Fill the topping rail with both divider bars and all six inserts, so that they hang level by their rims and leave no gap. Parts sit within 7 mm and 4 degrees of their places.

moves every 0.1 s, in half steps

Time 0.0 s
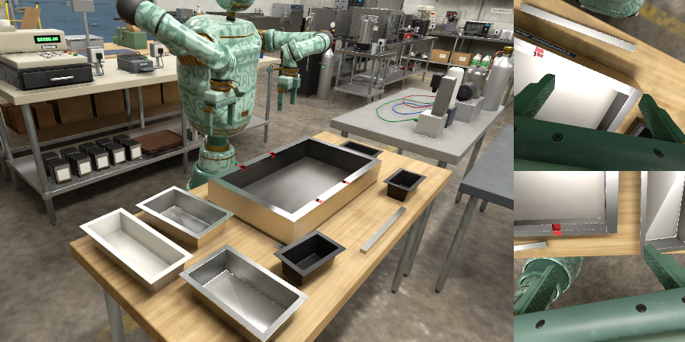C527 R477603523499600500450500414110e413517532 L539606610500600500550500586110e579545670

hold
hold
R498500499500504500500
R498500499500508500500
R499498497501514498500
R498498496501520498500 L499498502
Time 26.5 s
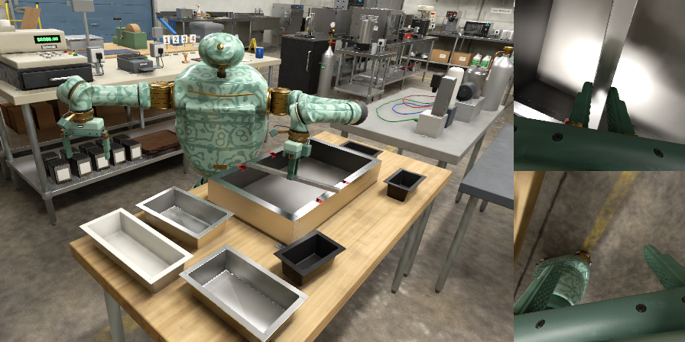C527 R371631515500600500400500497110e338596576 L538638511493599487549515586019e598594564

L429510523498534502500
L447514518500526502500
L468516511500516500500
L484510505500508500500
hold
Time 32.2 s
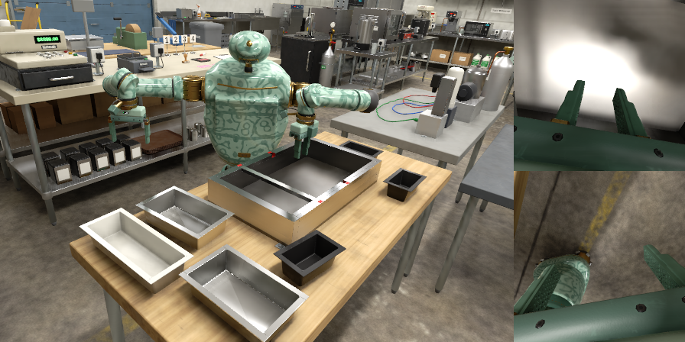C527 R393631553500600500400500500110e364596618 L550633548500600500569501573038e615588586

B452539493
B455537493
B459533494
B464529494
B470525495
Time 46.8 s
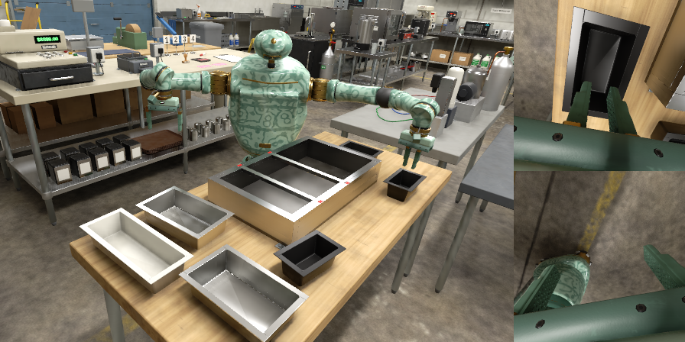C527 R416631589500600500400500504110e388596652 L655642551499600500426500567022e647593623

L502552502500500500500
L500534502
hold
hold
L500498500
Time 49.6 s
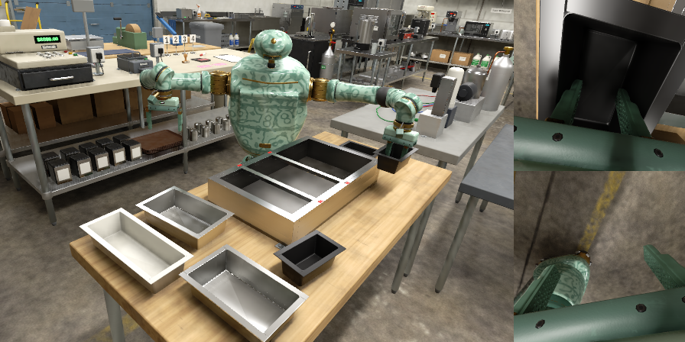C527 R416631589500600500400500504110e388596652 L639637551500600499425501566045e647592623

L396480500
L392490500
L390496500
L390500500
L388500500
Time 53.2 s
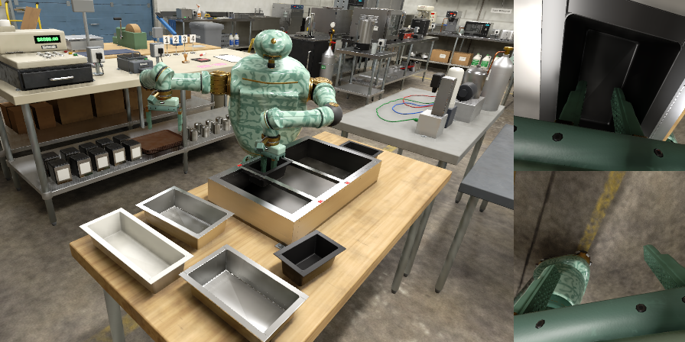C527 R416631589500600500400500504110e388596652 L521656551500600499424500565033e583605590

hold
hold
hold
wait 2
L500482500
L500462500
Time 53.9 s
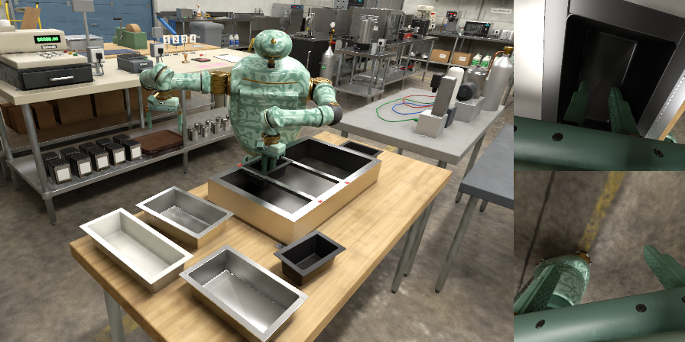C527 R416631589500600500400500504110e388596652 L521654551500600499424500565027e583604590

L500440502
L500424502
L500422500
L500430500
L500448502e496474502
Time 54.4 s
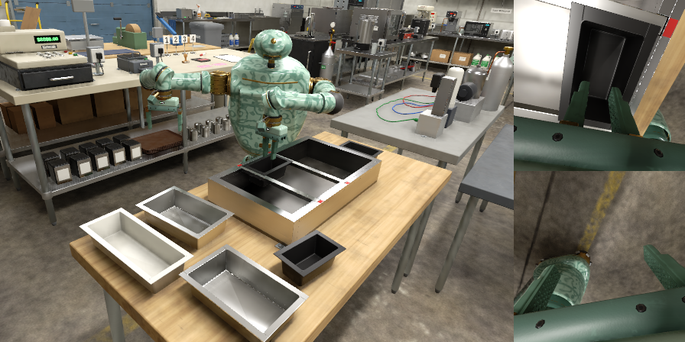C527 R416631589500600500400500504110e388596652 L521636551500600499424500565027e582593590

L500464502
L500484502
hold
hold
hold
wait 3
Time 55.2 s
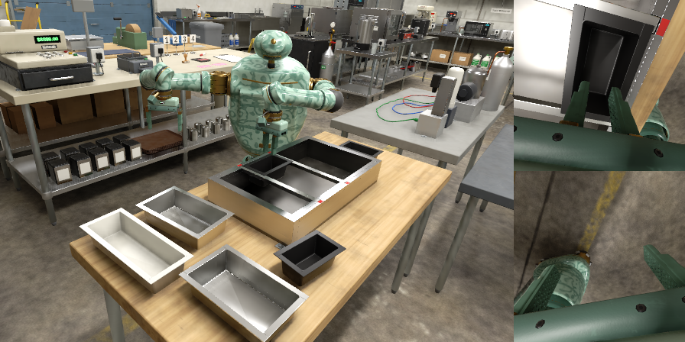C527 R416631589500600500400500504110e388596652 L521633551500600499424500565027e581591590

L500498500500500502500 B501498501
B502496503
B504493505
L500500502 B505491507
B507488509
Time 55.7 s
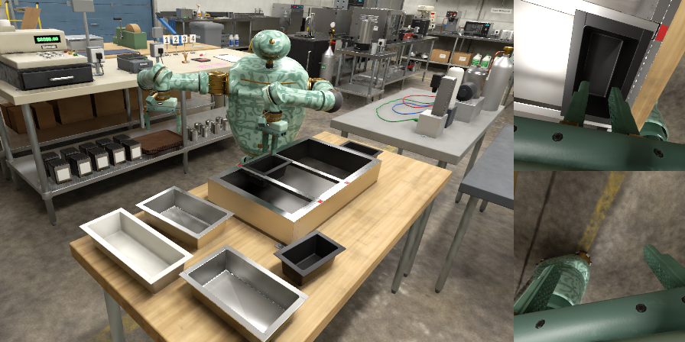C527 R415631586500600500400500502110e386596649 L520633550499600499423500564027e580591590

B508487510
B509484511
B510482513
B511480515
B512479516
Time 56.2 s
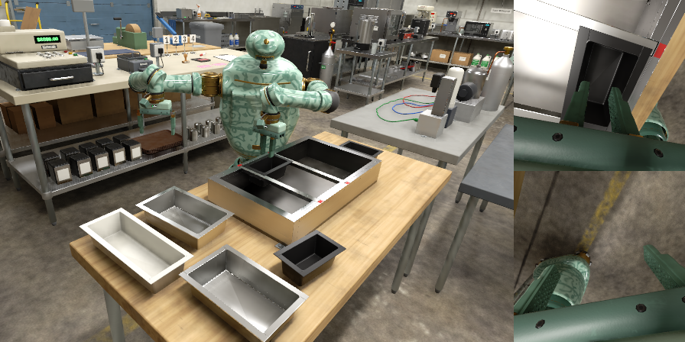C527 R411631576500600500400500498110e379596638 L518633545499600499420500560027e577591588

B514476517
B515474518
B516472520
B517471522
B518469523
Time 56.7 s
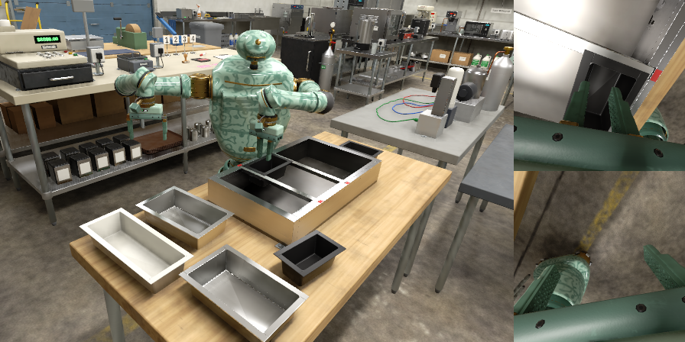C527 R406631560500600500400500491110e370596621 L515633537499600499416500554027e571591584

B519468523
B520466524
B520465525
B521464527
B522463528
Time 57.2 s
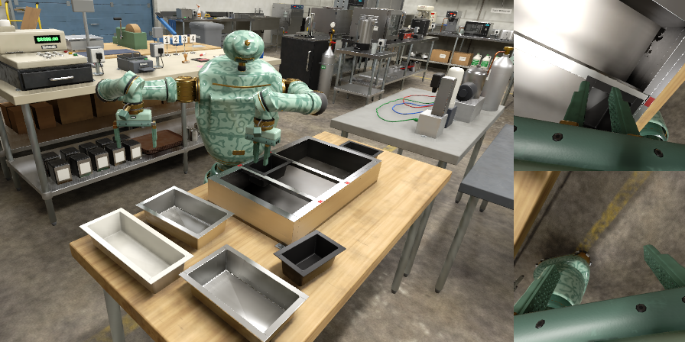C527 R402631540500600500402500482110e361596597 L512633526499600499412500547027e563591579

B523462528
B523461529
B523461529
B524459530
B524459530
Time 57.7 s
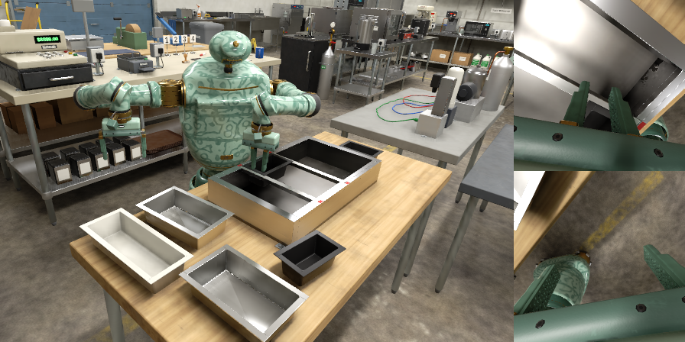C527 R399631516500600500404500471110e352596569 L510633514499600499407500537027e556591572

B524459530
B524458530
B525458531
B525459530
B524459530
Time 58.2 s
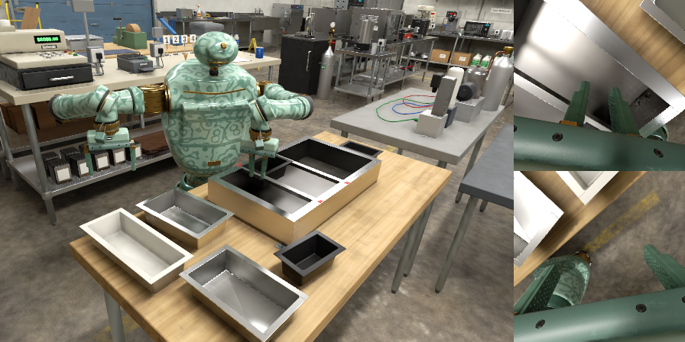C527 R398631490500600500408500461110e346596538 L509633501499600499404500527027e548591563

B524459530
B524460530
B524461529
B523461529
B522461528
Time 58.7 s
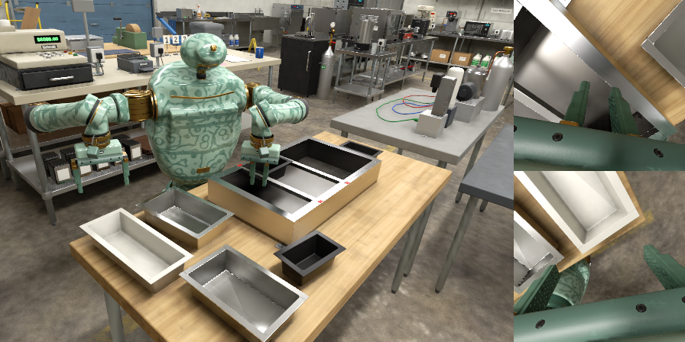C527 R401631466500600500413500451110e344596508 L510633489499600499401500516027e542591554

B522462528
B522463527
B521464526
B520466525
B519467525
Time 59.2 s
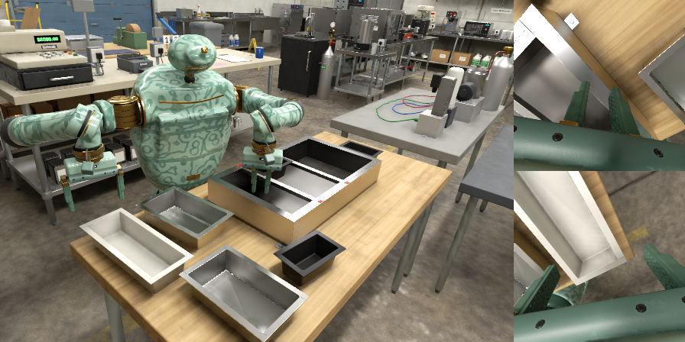C527 R405631445500600500418500443110e344596480 L512633478500600499400500507027e537591546

B518469523
B517470522
B517472520
B515474519
B514476518
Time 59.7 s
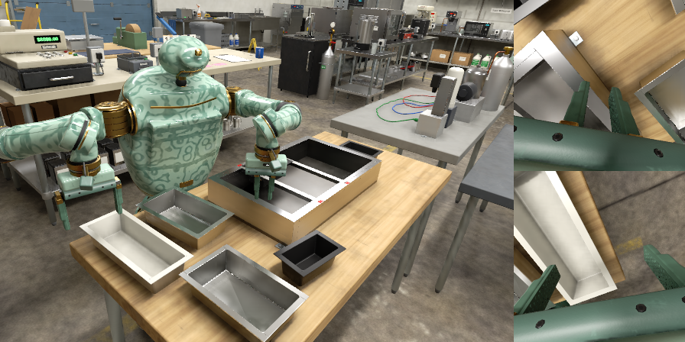C527 R410631428500600500422500437110e347596459 L514633469500600499400500499027e534591539

B513477517
B512479515
B511481513
B510483512
B508486511
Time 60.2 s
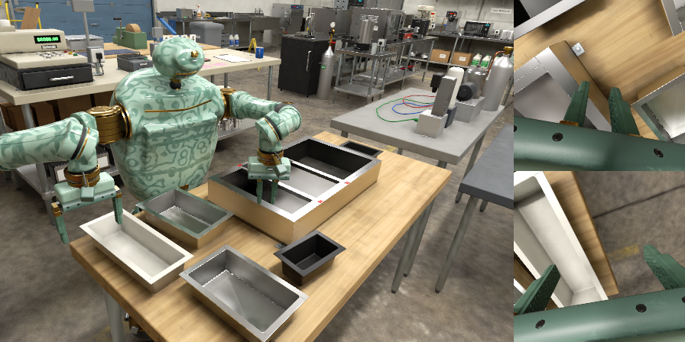C527 R414631417500600500425500433110e349596444 L515633463500600499400500494027e532591534

B506488509
B505490507
B505492505
B503495504
B502497502
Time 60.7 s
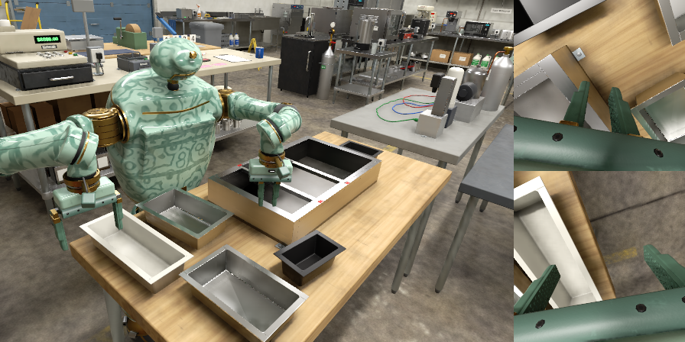C527 R415632413500600500427500432110e351596437 L516633461500600499400500492027e531591531

hold
hold
hold
hold
L479500508500492500540
L457502514500482500540
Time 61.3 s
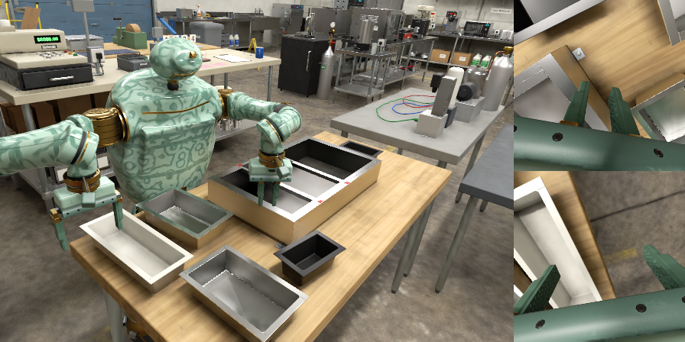C527 R416631413500600500427500432110e351596436 L515633461500600499401500490027e531592531

L430504522500472500540
L415504527500466500540
L406504530500464500540
L403506530501462501540
L405506528500462503523
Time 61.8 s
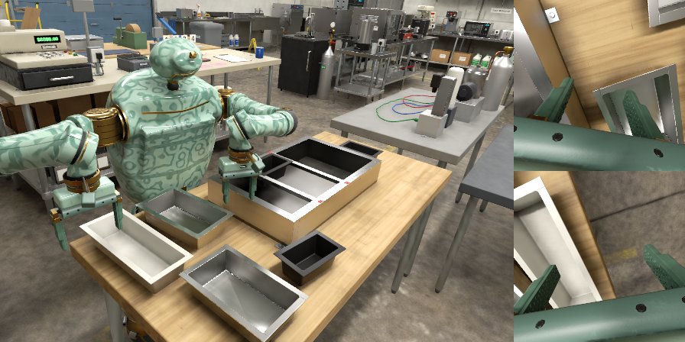C527 R416631413500600500427500432110e351596436 L494635468500600499408500462067e529596529

L406506530500462500500
L406510530500462500500
L403514530501460501500e467514474
L406520530500462503500e464512474
L407526528500462500500e461514474
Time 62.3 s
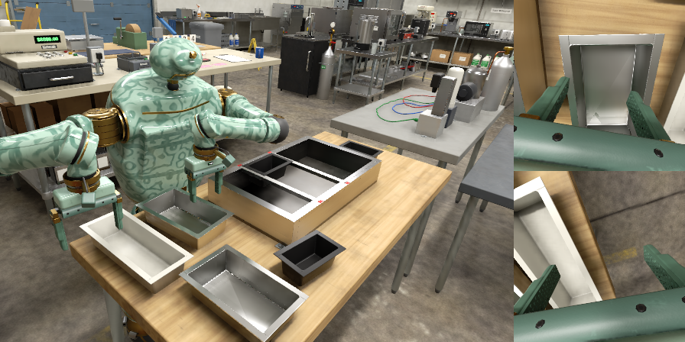C527 R416631413500600500427500432110e351596436 L469638475500600498426499433076e522600523

L415536527500466500500e460524476
L429546523501472501500e464536480
L455546516500482503500e477536489
L479538508499490501500e490524496
L492520503
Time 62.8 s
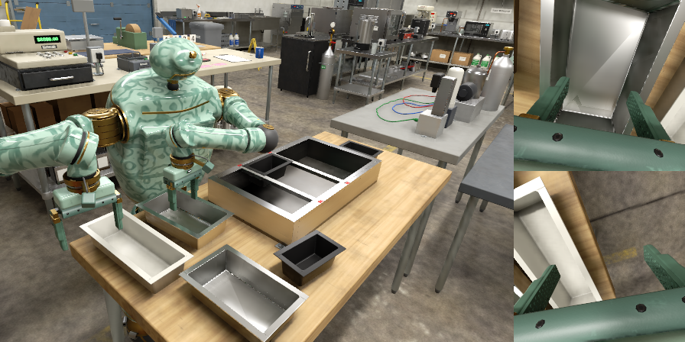C527 R416631413500600500427500432110e351596436 L454649480500600498442499418076e514607519

hold
L500500500
hold
hold
hold
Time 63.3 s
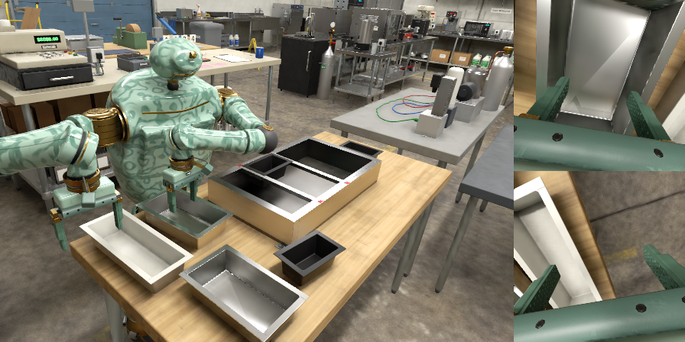C527 R416631413500600500427500432110e351596436 L454650480500600498442498418076e514608519

L500516506503500500500
L500536508
L502556507
L502562504
L500554503
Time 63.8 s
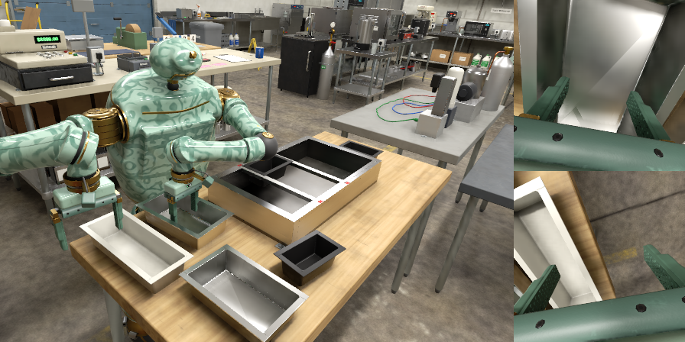C527 R416631413500600500427500432110e351596436 L454660481500600500442499418076e515614520

L499540501499500499514e500510503
L500522500e500496500
L500510500500500500517
L499504501
L499504501
hold
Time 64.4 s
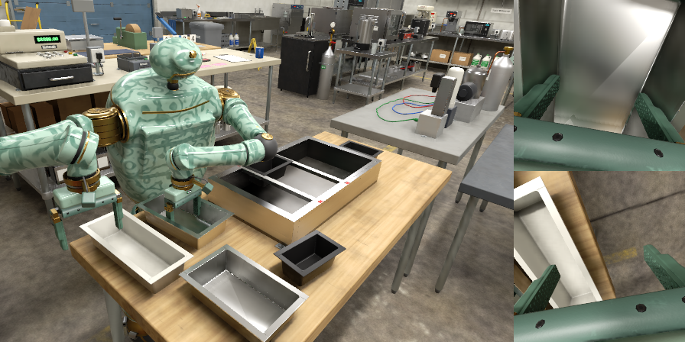C527 R416631413500600500427500432110e351596436 L454666481500600499442499418099e514616521

hold
L500480503
L500450503
L503414503500498500500
L510396507500496500500
L525396515500492500500
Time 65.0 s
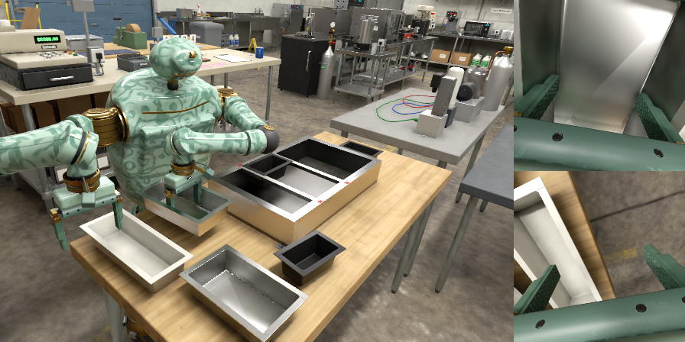C527 R415631413500600500427500432110e351596436 L455651482500600499443500418099e516606520

L540406524500488500500
L559424536500482500500
L575444543500478500500
L589468551500474500500e574496561
L595486557500470500500
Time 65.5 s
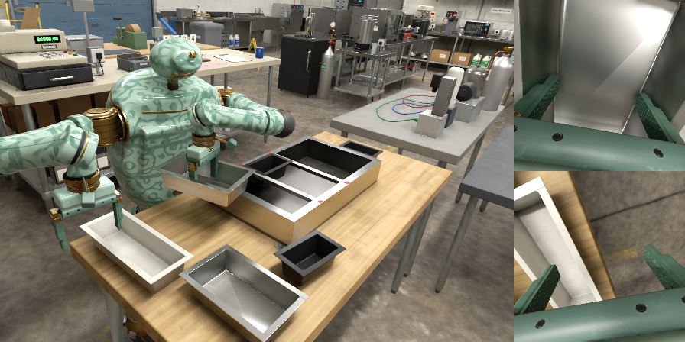C527 R416631413500600500427500432110e351596436 L471634491500600499458499409099e530597530

L599496561501468501500
L602498561500470500500
L601500559501470499500
L598498559501470499500
L598498559501470499500
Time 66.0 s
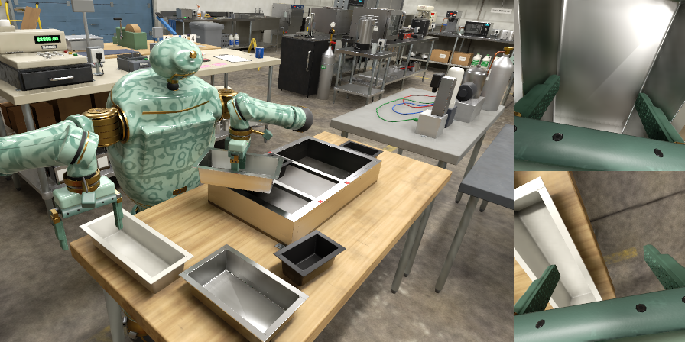C527 R416631413500600500427500432110e351596436 L497634505500600499483499401099e548599554

L599500561500470500500
L602500561501470501500
L602498561501468499500
L601498559501468499500
L599500561501470499500
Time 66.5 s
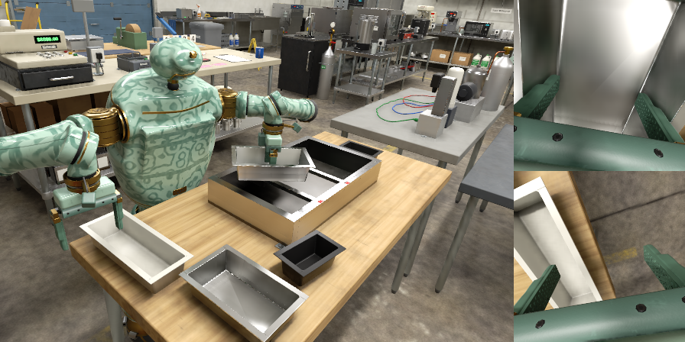C527 R416631413500600500427500432110e351596436 L520634519500600499508499400099e555599582

L601500562500470500500
L599498561500470500500
L601498559501470499500
L601500559501468499500
L602500561501468499500
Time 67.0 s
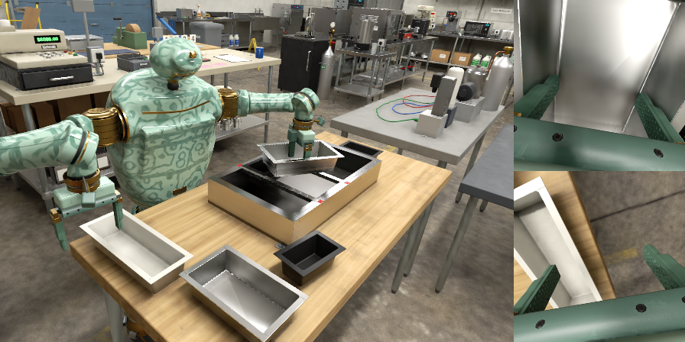C527 R416631413500600500427500432110e351596436 L548634535499600499536499407099e553599605

L601500562501468499500
L599500561501470499500
L599500561501470499500
L599502561501470499500
L599506561501468499500
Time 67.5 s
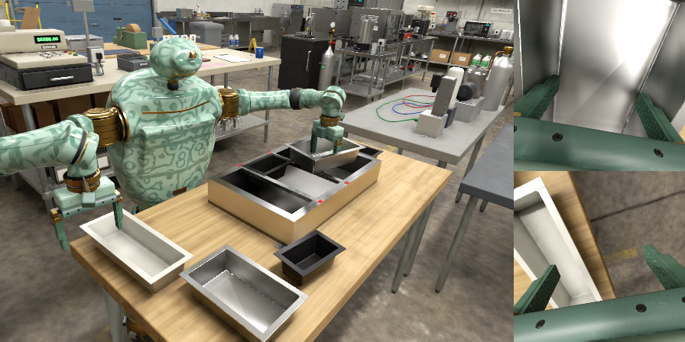C527 R416631413500600500427500432110e351596436 L574634550499600499560499420099e550598616

L597510558501470499500
L589516554501474499500
L565520542500480497500
L540520527500486497500
L520512514
